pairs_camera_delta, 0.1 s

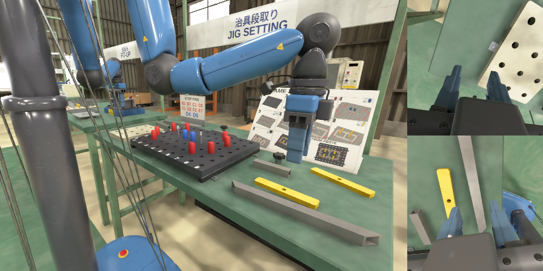R 200 37 406, 0 96 29, -63 22 -75, 42. L -496 -182 1127, 0 96 28, 88 13 -46, 40. Base. Camera 306, 0 -96 -29

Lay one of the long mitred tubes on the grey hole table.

R: position x=+0 y=+6 z=+3 grip=+1 | L: position x=+0 y=+7 z=+3 rotation rx=-0.1 ry=+0.1 rz=+0.0 | base forward=+0 left=+0 turn_left=+0.0
